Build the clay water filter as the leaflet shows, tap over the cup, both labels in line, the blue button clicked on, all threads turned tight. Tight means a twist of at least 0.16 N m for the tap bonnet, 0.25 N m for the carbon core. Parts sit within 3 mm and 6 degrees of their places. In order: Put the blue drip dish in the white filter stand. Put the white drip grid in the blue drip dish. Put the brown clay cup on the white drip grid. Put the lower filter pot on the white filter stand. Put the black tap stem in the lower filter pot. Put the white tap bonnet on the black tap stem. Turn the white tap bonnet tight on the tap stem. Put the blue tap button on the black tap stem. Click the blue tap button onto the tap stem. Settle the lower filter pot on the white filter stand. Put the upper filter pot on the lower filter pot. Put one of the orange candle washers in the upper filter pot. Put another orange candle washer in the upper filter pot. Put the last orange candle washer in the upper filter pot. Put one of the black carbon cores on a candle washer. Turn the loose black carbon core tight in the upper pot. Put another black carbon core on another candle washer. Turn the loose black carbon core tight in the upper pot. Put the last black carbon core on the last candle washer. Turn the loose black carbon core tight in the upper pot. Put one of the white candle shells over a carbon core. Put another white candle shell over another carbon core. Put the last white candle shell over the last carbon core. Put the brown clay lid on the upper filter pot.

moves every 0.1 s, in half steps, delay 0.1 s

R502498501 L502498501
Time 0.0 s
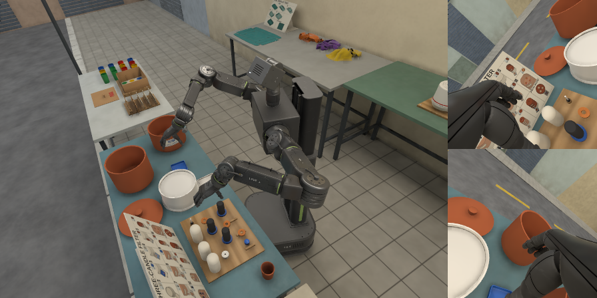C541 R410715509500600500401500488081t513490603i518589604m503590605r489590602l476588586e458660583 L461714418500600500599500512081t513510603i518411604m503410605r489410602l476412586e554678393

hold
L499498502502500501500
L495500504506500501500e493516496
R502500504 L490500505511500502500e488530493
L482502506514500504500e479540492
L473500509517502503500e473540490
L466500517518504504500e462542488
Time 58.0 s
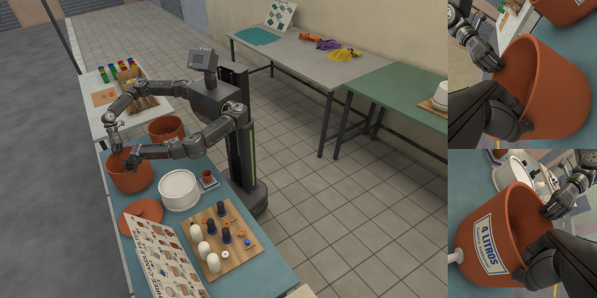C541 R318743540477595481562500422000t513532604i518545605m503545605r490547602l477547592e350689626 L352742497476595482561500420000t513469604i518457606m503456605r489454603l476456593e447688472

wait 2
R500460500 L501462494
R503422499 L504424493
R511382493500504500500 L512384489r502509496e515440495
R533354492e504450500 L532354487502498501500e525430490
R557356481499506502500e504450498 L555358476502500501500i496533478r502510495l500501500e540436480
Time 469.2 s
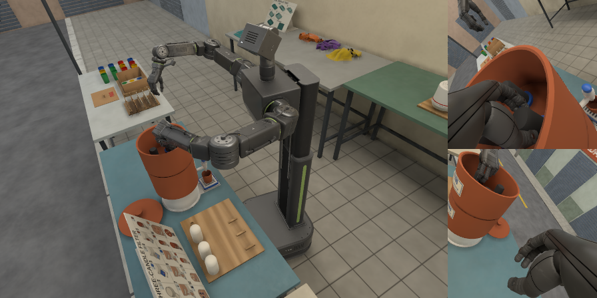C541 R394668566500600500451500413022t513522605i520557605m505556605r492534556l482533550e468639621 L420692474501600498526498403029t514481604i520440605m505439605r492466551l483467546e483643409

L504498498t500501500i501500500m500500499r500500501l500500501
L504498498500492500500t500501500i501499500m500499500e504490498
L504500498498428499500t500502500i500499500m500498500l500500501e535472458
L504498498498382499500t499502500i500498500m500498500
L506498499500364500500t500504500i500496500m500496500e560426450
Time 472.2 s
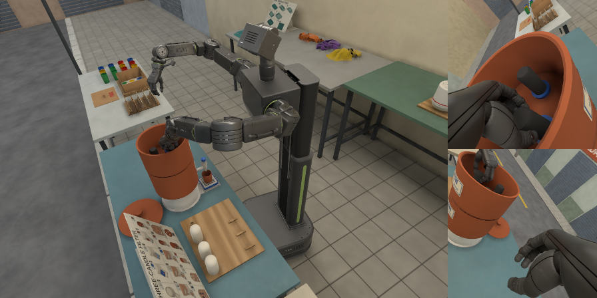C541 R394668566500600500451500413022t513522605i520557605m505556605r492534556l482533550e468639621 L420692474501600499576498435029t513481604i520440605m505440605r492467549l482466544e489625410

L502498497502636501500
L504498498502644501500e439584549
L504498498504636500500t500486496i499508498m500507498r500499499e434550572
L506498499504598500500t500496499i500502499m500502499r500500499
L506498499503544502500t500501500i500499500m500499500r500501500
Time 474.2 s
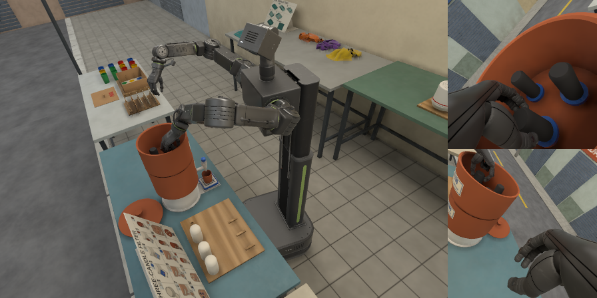C541 R394668567500600500451500413022t513522605i520557605m505556605r492534556l482533550e468639621 L420692475500600500597500524032t512483604i520439605m505438605r492466556l482467550e484616424

L506500494500616500500t501493499m500503499r500500499
L506500494500626500500t501483496i499505498m500505498r500500497l500500498
L506498499502626501500t501478494i499510497m500509496
L503496499502624501500t501482495i499512497m500510497
L501496498503624502500t501482495i499513497m500511496r500500498l500500498
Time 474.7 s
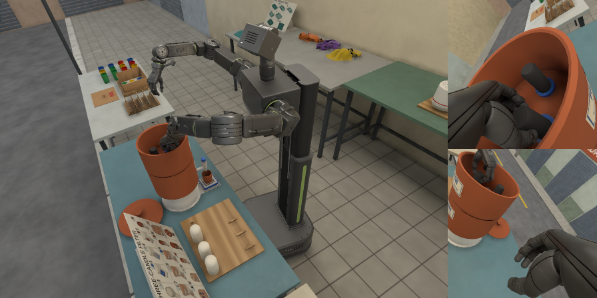C541 R394668566500600500451500413022t513522605i520557605m505556605r492534556l482533550e468639621 L420692474501600499579498439029t513480604i520439605m505439605r492466553l482467548e489626410

L502496497503630502500m500511497r500500498
L504496498503638502500m500510497r500500498l501500498
L504498498503644502500r500500498l501500498e439578552
L506496499504628500500t500489498i499507499m500506499r500500499l500500499
L506496499503588499500t500498500i500501500m500501500r500500501l500500501e453516560
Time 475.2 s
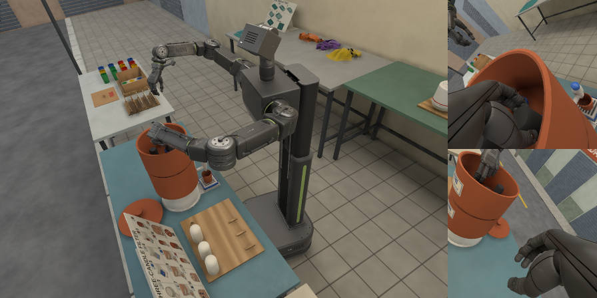C541 R394668567500600500451500413022t513522605i520557605m505556605r492534556l482533550e468639622 L420692474500600499505499400029t514481604i521439605m505439605r492466551l483467546e482644410

L506496499502528501500t500501500i500499500m500499500
L504498498499456502500t500501500i500498500l500500501
L504498498499402502500t500502500i500498500m500498500e548464445
L504498498500370500500t500502500i500497500m500497500
L504498500502364501500t500505500i500495500m500495500r500500501l500500501
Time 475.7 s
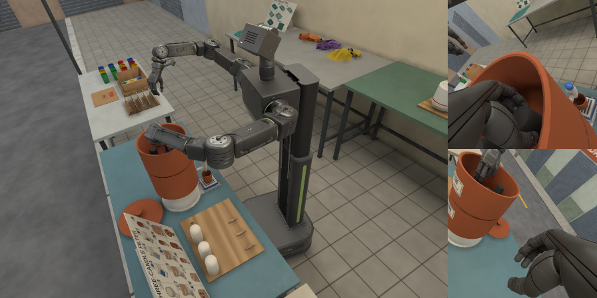C541 R394668566500600500451500413022t513522605i520557605m505556605r492534556l482533550e468639621 L420692474500600499512499401034t513483604i521437605m505437605r492466552l482467547e481644412

L503498502503368502500m501495499r500500502e542388498
L503498502503378502500t499504500i499498500m501498500
L506496501503386502500r500500502l500500501e514386549
L506496501502388501500l500500501e500430545
L504496500502386501500t500498500i500503500m500503500r500500502l500500502
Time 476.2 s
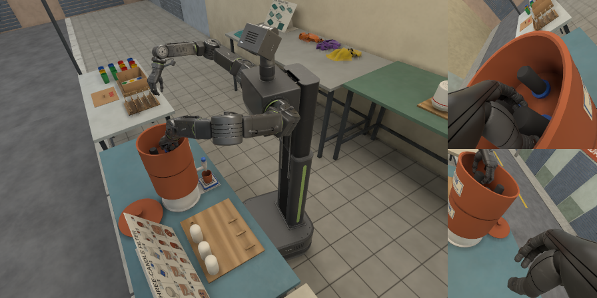C541 R394668566500600500451500413022t513522605i520557605m505556605r492534556l482533550e468639621 L420692474501600499586499449043t513488604i520433605m506433605r492466554l482467548e489622412

L500498500501376503500t500494500r500500501
L498498499501378503500t500499500i500501500m500501500
L500496500500412504500t500495500i500505500m500505500
L502496501499452502500t500496500i500505500m500505500
L504498498499482502500i500505500m500505500
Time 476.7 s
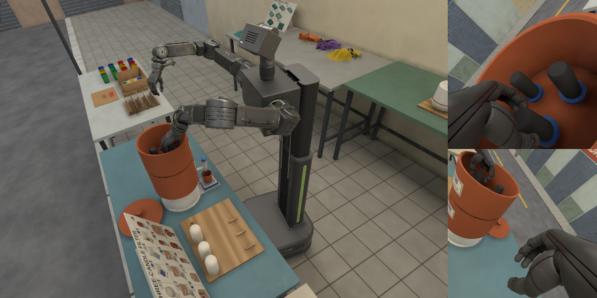C541 R394668567500600500451500413022t513522605i520557605m505556605r492534556l482533550e468639621 L420692475500600500597500523035t513485605i520437605m505437605r492466555l482467550e484616423

Lt500499500i500501500m500501500
Lt501491498i499504499m500505498r500500499l500500499
Lt501483496i499508498m499508497r500500497l500500498
Ll501500498
Lt501486497l501500498
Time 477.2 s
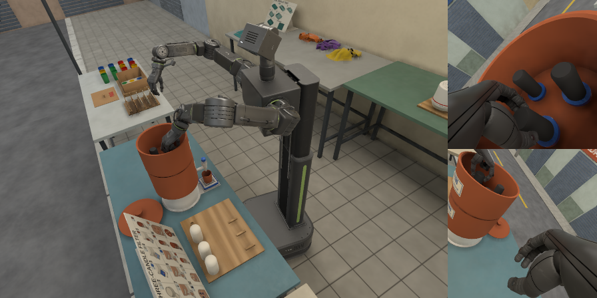C541 R394668566500600500451500413022t513522605i520557605m505556605r492534556l482533550e468639621 L420692474500600500596500527029t513482604i520440605m505439605r492466554l482467549e484615425

L503498499500532500500m500507498r500500498l501499498
L503498499501578498500r499500498l500500498e523516451
L504500500501614498500r499500498l500500498
L506500499500626500500r500500498l500500498
L503498499501626503500t500484496i499509498m500508498r500500498
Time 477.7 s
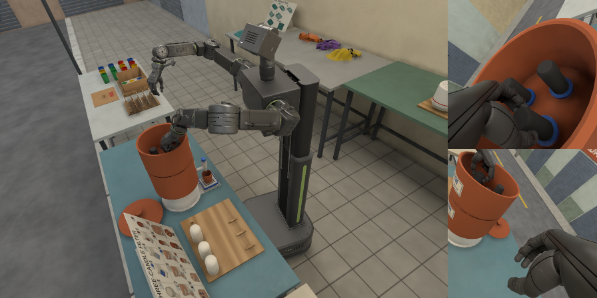C541 R394668566500600500451500413022t513522605i520557605m505556605r492534556l482533550e468639621 L420692474501600500599499485029t513482604i520440605m505440605r491466551l482467546e487617419

L503498499501622503500t500482495i499510498m500509497r500499498l500500498
L503498499503622502500t501480494i499511497m500510497r500499498l500499498
L502498497502628501500i499511498
L502498497502636501500i499510498r500499499
L502498497502642501500e443588542
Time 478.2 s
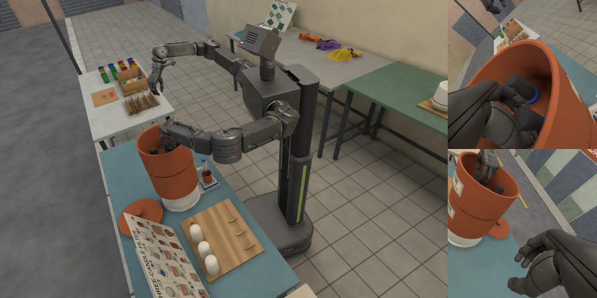C541 R394668566500600500451500413022t513522605i520557605m505556605r492534556l482533550e468639621 L420692474500600498541498409029t514481604i520439605m505440605r492465548l482465543e485639408

L503498499504638500500t499485496i499509498m500508498e436556569
L504498500503602499500t499495499i500503499m500503499
L504498500503552499500t500501500i500499500m500499500r500501500
L504498500500478500500t500501500e509490489
L504498498497416501500t499501500i500498500m500498500
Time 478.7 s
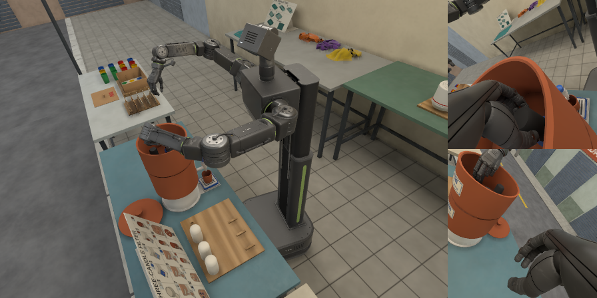C541 R394668566500600500451500413022t513522605i520557605m505556605r492534556l482533550e468639621 L420692474500600501480501402032t514483604i520438605m504439605r492465548l482465543e477647416

L506498499497376501500t499502500i500497500m500497500e559442440
L506498499500362500500t500505500i500495500m500495500r500500501l500500501
L504498500502368501500t500505500m500495500r500500503l501502502e545392488
L503496502503376502500m501497500l500501504
L503496502503384502500t499501500r500500505l500501503
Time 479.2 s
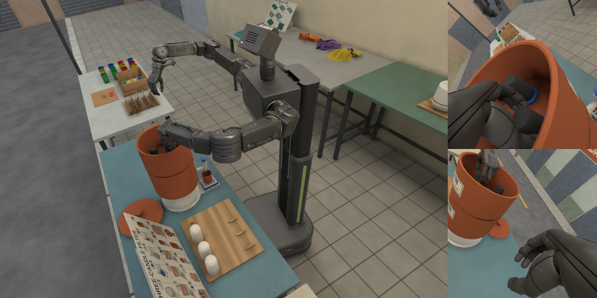C541 R395667566500600500451500413022t513522605i520557605m505556605r492534556l482533550e468639621 L420692474501600499561498421042t513488604i520433605m505433605r492466549l482466544e487634408

L504498500502386501500e504408557
L504498500502384501500t499498500i500502500m500502500r500500504l500500504e488454549
L501498498499376502500t500494500i499503500
L498496499500372504500t500498500i500502500
L498496499500402504500t500495500i500505500m500505500
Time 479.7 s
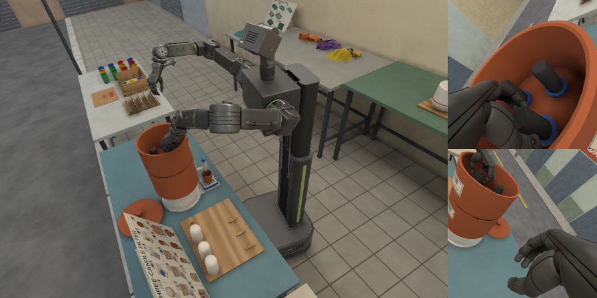C541 R394668566500600500451500413022t513522605i520557605m505556605r492534556l482533550e468639621 L420692474502600500600498493038t513485604i520435605m505434605r492466555l482467550e488617418

L502496501499450502500t500496500i500505500
L503498499499524502500i500505500m500505500e506504487
L504498498498584499500t501500500i500502500m500502500
L505500496500618500500t501493499i500503499m500504499l501500499
L506500494500626500500t500484496i499507498m500507497r500500498l501500498
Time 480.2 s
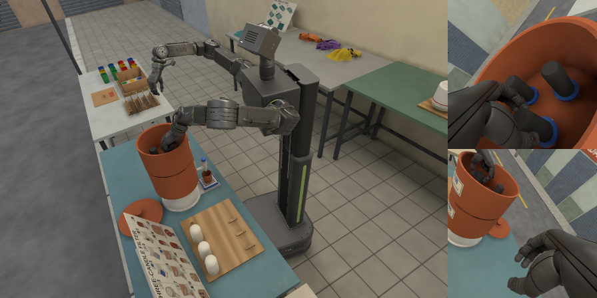C541 R394668567500600500451500413022t513522605i520557605m505556605r492534556l482533550e468639621 L420692475501600500600499498032t513484605i520439605m505438605r492466555l482467550e486616422

L504498498502624501500t500479494i499510497m500510496
L501496498503622502500t500482495m500510497r500500498l500500498
L501496498503624502500t500481495i499512498m500511497r500500498l500500498
L502496497504630500500r500500498
L502496497504638500500r500500498l500500498
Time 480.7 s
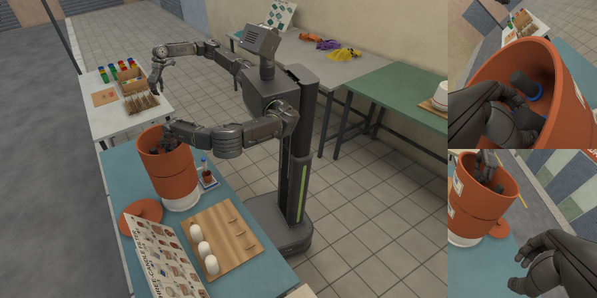C541 R394668566500600500451500413022t513522605i520557605m505556605r492534556l482533550e468639621 L420692474501600498561498421029t514481604i521440605m505439605r492466552l482467547e488631408

L502498497504644500500t499481494r500500498e439582552
L504498498504630500500t499488497i499507498m500506498r500500499
L503496499504588500500t500498500i500501500m500501500r500500501l500500501e454522559
L503496499503528499500t500501500i500499500m500499500
L504498498500456500500t500501500i500498500m500498500e519478477
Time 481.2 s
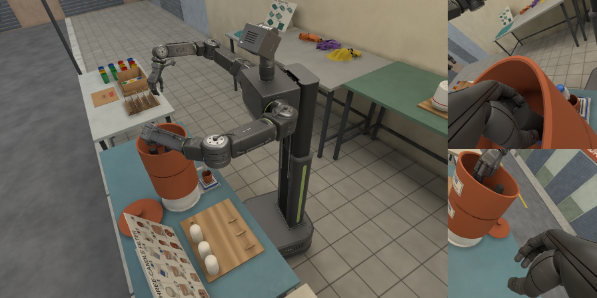C541 R394668567500600500451500413022t513522605i520557605m505556605r492534556l482533550e468639621 L420692474500600501480501402031t515482605i521439606m505439605r492466551l482467546e478647416

L506498499498402499500t499502500i500498500m500498500
L506498499498370499500t499502500i500498500m500497500
L504498500500364500500t499506500i499495500m500495500r500500501l500500501e554412466
L503496502503370502500t499505500r500500502
L503496502503378502500i499497500m500498500l500500501
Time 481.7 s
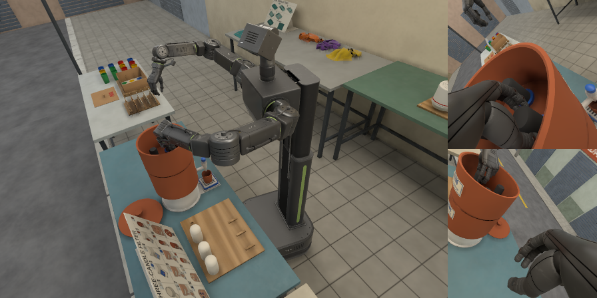C541 R395667566500600500451500413022t513522605i520557605m505556605r492534556l482533550e468639621 L420693474501600498550498413040t514486605i521434606m505434605r492466552l482467547e485637408

L506496501503386502500r500500502l500500501
L506498501502388501500l500500501e500418557
L504498500500386500500t499499500i500501500r499500502l500501502e484458552
L500498500499376502500t500492499i500504499m500503499r499500501
L497496498501378503500t499496500i500504500m500504500
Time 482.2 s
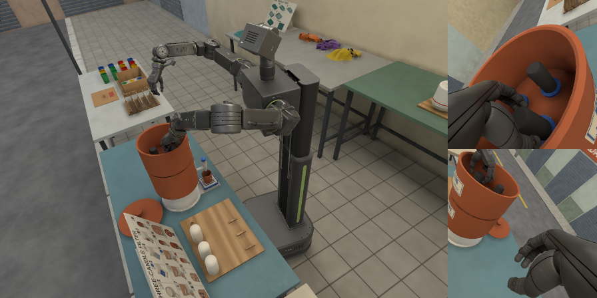C541 R394668567500600500451500413022t513522605i520557605m505556605r492534556l482533550e468639621 L420692475502600500598498479043t513488605i520433606m505433605r492466555l482467549e489616417

L498496499500410504500t500495500i500505500m500505500
L500498500499450502500t500497500i500505500m500504500
L503498499t500496500i500505500m500505500
Lt500499500i500501500m500501500
Lt501492498i499504499m500504499r500500499l501499499
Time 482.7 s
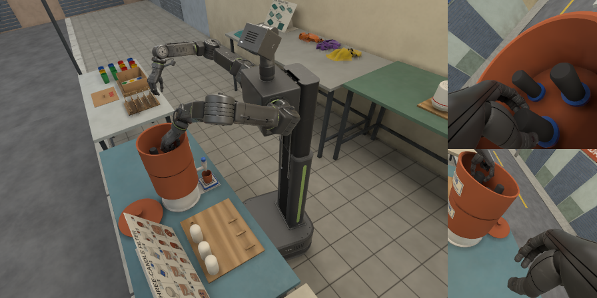C541 R394668567500600500451500413022t513522605i520557605m505556605r492534556l482533550e468639621 L420692475500600500596500527032t512483605i520440605m505438605r491466555l482468550e484614426

L504500498t502484496i499508498m500507497r500500497l501500498
Lt502479495i499510498m500509497
Lt502480495l501500498
L503498499500532500500t502479494i498511497m500510497r500500498l501500498e510504480
L503500499500578500500r500500498
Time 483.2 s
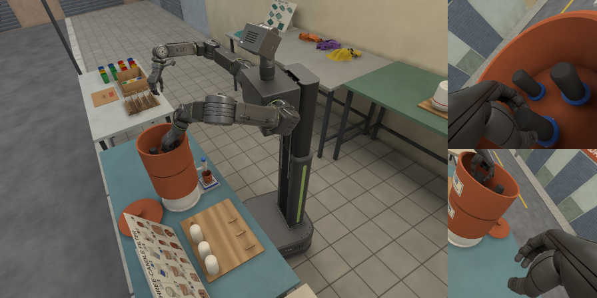C541 R394668566500600500451500413022t513522605i520557605m505556605r492534556l482533550e468639621 L420692475501600500596499527029t512481604i521440605m505439605r491466553l482467548e484614426

L506500499500614500500r500500498l500500498e532526430
L507500497502626501500r500500498l500500498
L504498498502626501500e515578422
L503498499503622502500t501481495r500499498l500499498
L502498497503622502500
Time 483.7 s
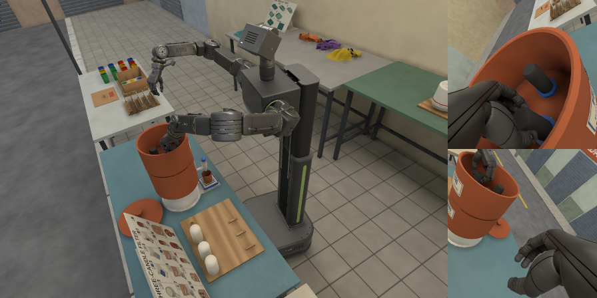C541 R394668566500600500451500413022t513522605i520557605m505556605r492534556l482533550e468639621 L420692475501600499587498451029t513481604i520440605m505439605r492467550l482467545e489620414

L502500497502628501500
L502500497502636501500
L504500498502642501500r500499499l500499499
L504500498504638500500t500485496i499508498m500507498e435554570
L504498498504602500500t500495499i500503499m500503499l501500500
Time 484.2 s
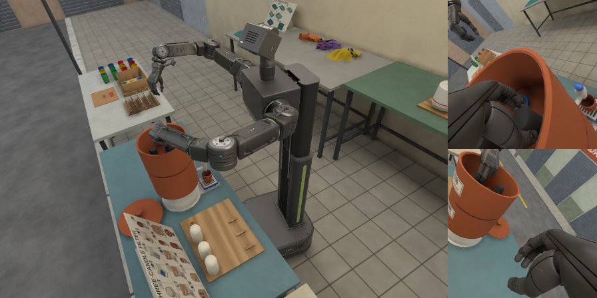C541 R394668567500600500451500413022t513522605i520557605m505556605r492534556l482533550e468639622 L420692474500600499511499401029t513481604i520440605m505440605r492465548l482466543e483644409

L504498498502552501500t500501500i500499500m500499500r500501501l500501501e474496538
L504498498499478502500t500501500i500499500m500499500
L506498499497416501500t499502500i500498500m500498500e540460454
L506498499500376500500t499502500i500498500m500498500
L506498499502368501500t500506500i500495500m500495500r500500501l500500501e556416459
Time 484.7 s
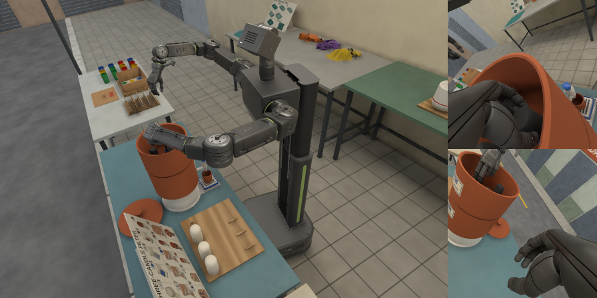C541 R394668566500600500451500413022t513522605i520557605m505556605r492534556l482533550e468639621 L420692474500600499506499400034t513484604i520437605m505437605r492466549l481466544e480644413

L504498500503392502500m500494500r500500502
L503496502503424502500t500504500m500496500r500499504l501501504
L503498502502448501500m500499500
L503498499502460501500t499500500m500501500r500500503
L504498498500462500500l500500502
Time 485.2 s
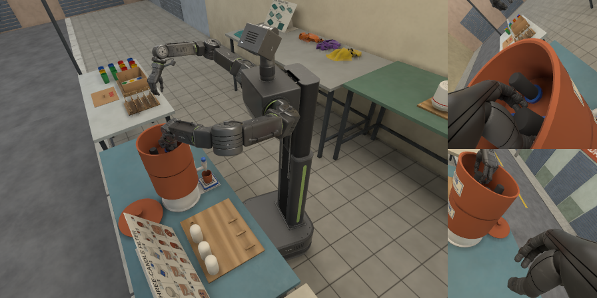C541 R394668566500600500451500413022t513522605i520557605m505556605r492534556l482533550e468639621 L420692475500600500566500425044t513489604i520433605m505432605r492465553l482467548e488629409

L504498498500462500500r500500502
L503498499500462500500r500500502
L503498499500450500500l500500501
L504500500500430500500e497446550
L504500500500410500500t500498500i500501500m500501500e487472539
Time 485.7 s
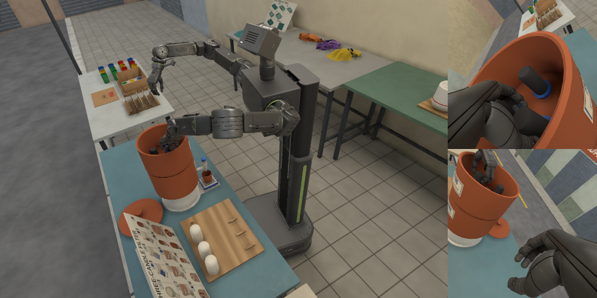C541 R394668566500600500451500413022t513522605i520557605m505556605r492534556l482533550e468639621 L420692474500600500586500448043t512489604i520433605m505433605r492466555l482467549e489618414

L502498501500388500500t500496500i500502500m500502500
L500496500502374501500t500499500i500501500m500501500
L498496499501396503500t500495500i500505500m500505500
hold
L503500499499510502500t500496500i500505500m500505500
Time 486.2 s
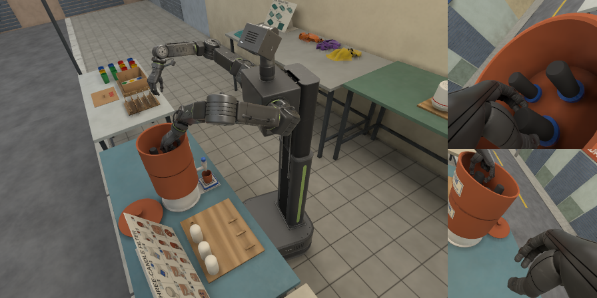C541 R394668566500600500451500413022t513522605i520557605m505556605r492534556l482533550e468639621 L420692475500600500598500521037t513485604i520436605m505436605r492466555l482467550e485613425

L506500499500574500500t500496500i500504500m500505500
L507500497501614498500t500499500i499500500m500501500e528550414
L506498494500626500500t501491498i499503499m500504498r500500499l501500499
L505498496502626501500t501484496i499508498m500508497r500500497l501500498e515582422
L503496499502622504500t501481495i499511498m500511497
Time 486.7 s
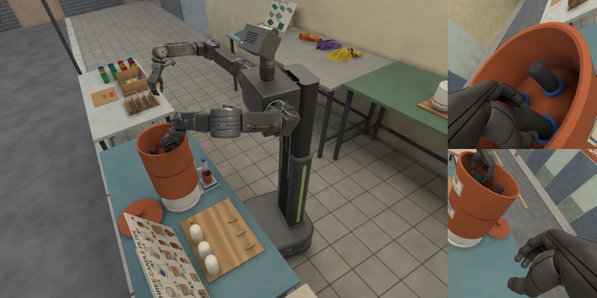C541 R394668566500600500451500413022t513522605i520557605m505556605r492534556l482533550e468639621 L420693474502600499594498465031t513481604i520438605m505438605r492466555l482467549e488618416

L503496499503624502500l501500498
L501496498503628502500t501482495i499511498m500511497r500500498l501500498
L502498497503636499500r500500498
L504498498502642501500r500500498l500500498e440584547
L506498499504636500500t500487497i499508499m500507498e435550570
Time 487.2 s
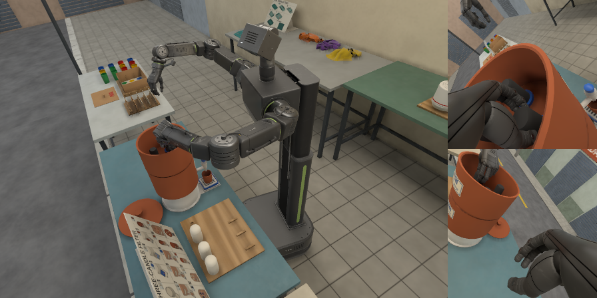C541 R394668566500600500451500413022t513522605i520557605m505556605r492534556l482533550e468639622 L420693474501600498529498404029t513481604i520439605m505439605r492466551l483467546e485640408

L504496500504598500500t500496500i500502500m500502500r500500501l500500501
L506496499502544501500t500501500i500499500m500499500
L506498499499470502500t500501500i500498500m500499500e516488482
L506498499499410502500t500501500i500498500m500498500
L504498498499374502500t500502500i500497500m500497500e558442442
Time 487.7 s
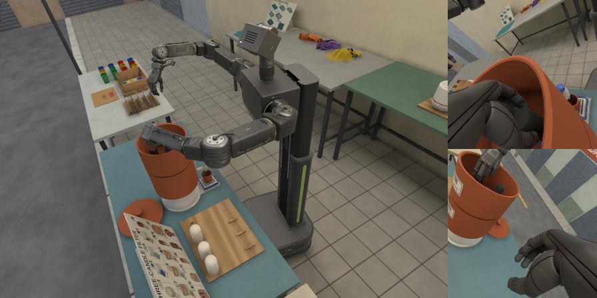C541 R394668566500600500451500413022t513522605i520557605m505556605r492534556l482533550e468639622 L420692474500600499490499400033t513483604i520438606m505438606r492466552l483467547e478646415

L506498499502362501500t500505500i500495500m500495500r500500501
L504498500503368502500i500496500m500495500r500500502l500500501e544392490
L503496502503376502500i500498500m500498500
L503496502503384502500r500500502l500500501e517382548
L504496500502388501500l500500502e502426546
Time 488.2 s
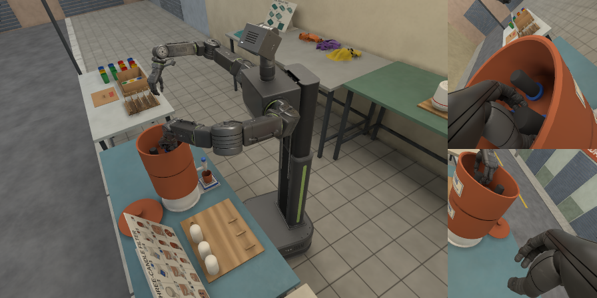C541 R394668566500600500451500413022t513522605i520557605m505556605r492534556l482533550e468639621 L420693474501600499574499433042t513488604i520433606m505432606r492466554l482467548e488628409

L504498500502388501500t500498500i500503500m500503500l500500502
L500498500501378503500t500494499m500503499
L498498499501374503500t500498500m500502500
L500496500500404504500t500496500i500506500m500505500
L502496501501444503500t500497501
